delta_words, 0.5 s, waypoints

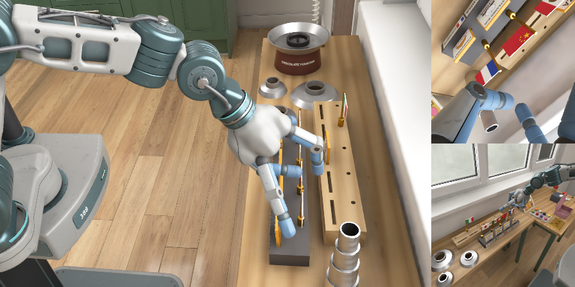R 84 535 529, 53 85 -3, 83 -53 -16, 13, tips 0 7 146, 124 0 137, 0 39 158, -126 0 136. Camera 729, -7 65 76, 99 10 0

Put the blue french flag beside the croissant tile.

done
